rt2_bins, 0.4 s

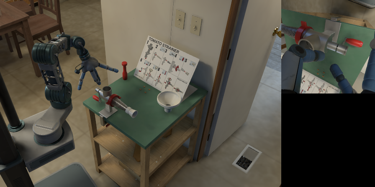R 439 115 980, 22 -35 -91, 42 88 -24, 22, tips 0 -23 153, 121 0 141, 0 19 152, -121 0 141. Base. Camera -146 -1086 2031, 45 61 -66, 81 -59 0

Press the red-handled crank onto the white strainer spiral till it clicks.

0 126 133 125 122 102 78 180 128 120 131 131 128 125 128 141 133 125 128 125 128 128 128
